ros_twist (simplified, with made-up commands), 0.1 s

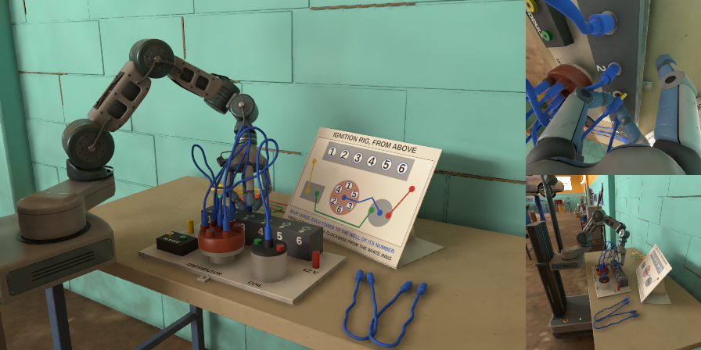R 488 -198 96, -30 -32 -90, 74 -68 -1, 9, tips 0 -13 156, 98 0 155, 0 15 156, -98 0 156. Base. Camera -415 -1077 529, 71 65 -27, 67 -74 -2

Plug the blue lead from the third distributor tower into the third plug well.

twist: {linear: {x: 0.002, y: -0.007, z: 0.029}, angular: {x: -0.11, y: 0.16, z: -0.01}}
gripper: {position: 0.000}
thumb: {thumb_x: 0.000, thumb_y: 0.000, thumb_z: 0.000}
index: {index_x: 0.000, index_y: 0.000, index_z: 0.000}
middle: {middle_x: 0.000, middle_y: 0.000, middle_z: 0.000}
ring: {ring_x: 0.000, ring_y: 0.000, ring_z: 0.000}
cmd_vel: {linear: {x: 0.000, y: 0.000}, angular: {z: 0.00}}
